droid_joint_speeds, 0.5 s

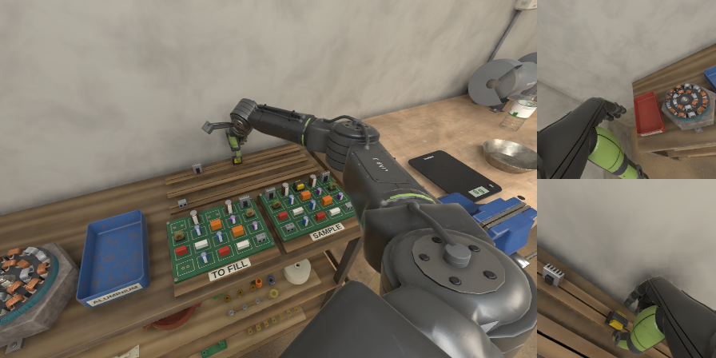R joints 74 47 -77 61 57 -54 40, 658 -409 44, 0 0 -100, 95 -31 0, 27, tips 15 18 124, 15 76 126, 6 44 74, -10 41 66, -22 40 59. L joints -10 119 26 104 105 -63 28, 462 371 329, 0 0 -100, -100 0 0, 96, tips 15 12 123, 21 -106 124, 4 -106 125, -13 -107 122, -28 -104 102. Torso joints 434. Base. Head -42 43. Camera 85 -55 545, 54 -48 -69, -66 -75 0

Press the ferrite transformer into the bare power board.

[0.00, -0.01, -0.07, -0.06, 0.07, 0.07, -0.04, 0.81, 0.000, 0.010, 0.000, 0.000, -0.014, 0.000, 0.000, 0.000, 0.000, 0.000, 0.000, 0.000, 0.000, 0.000, 0.000, 0.00, 0.00, 0.00, -0.01, 0.01, 0.00, 0.00, 0.00, 0.000, 0.000, 0.000, 0.000, 0.000, 0.000, 0.000, 0.000, 0.000, 0.000, 0.000, 0.000, 0.000, 0.000, 0.000, -0.003, 0.000, 0.000, 0.000, 0.00, 0.00]
